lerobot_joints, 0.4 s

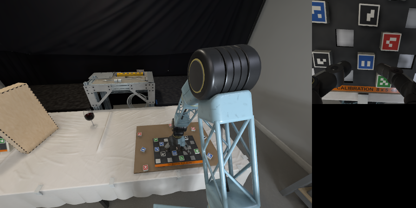R joints -22 25 -10 132 10 23 84, 523 109 809, 1 0 -100, 17 -98 0, 42, tips 0 -34 175, 30 108 171, 0 31 177, -30 109 170. Torso joints 416. Base. Head 5 35. Camera 28 210 1584, 81 6 -58, 8 -100 0
{"j1.pos": -21.6, "j2.pos": 25.0, "j3.pos": -9.5, "j4.pos": 131.6, "j5.pos": 10.3, "j6.pos": 23.4, "j7.pos": 83.5, "grip.pos": 28, "thumb_x.pos": 0.0, "thumb_y.pos": -34.2, "thumb_z.pos": 175.1, "index_x.pos": 30.3, "index_y.pos": 107.7, "index_z.pos": 170.5, "middle_x.pos": 0.0, "middle_y.pos": 31.2, "middle_z.pos": 177.5, "ring_x.pos": -30.3, "ring_y.pos": 108.6, "ring_z.pos": 169.9, "t1.pos": 415.7, "forward.pos": 0.0, "left.pos": 0.0, "turn_left.pos": 0.0, "pan.pos": 4.5, "tilt.pos": 35.3}

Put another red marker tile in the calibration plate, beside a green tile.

{"j1.pos": -28.0, "j2.pos": 21.4, "j3.pos": -4.1, "j4.pos": 133.5, "j5.pos": 3.8, "j6.pos": 25.2, "j7.pos": 98.7, "grip.pos": 28, "thumb_x.pos": 0.0, "thumb_y.pos": -33.4, "thumb_z.pos": 176.1, "index_x.pos": 30.3, "index_y.pos": 122.0, "index_z.pos": 159.0, "middle_x.pos": 0.0, "middle_y.pos": 31.0, "middle_z.pos": 177.5, "ring_x.pos": -30.3, "ring_y.pos": 122.7, "ring_z.pos": 158.1, "t1.pos": 414.9, "forward.pos": 0.0, "left.pos": 0.0, "turn_left.pos": 0.0, "pan.pos": 4.5, "tilt.pos": 35.3}
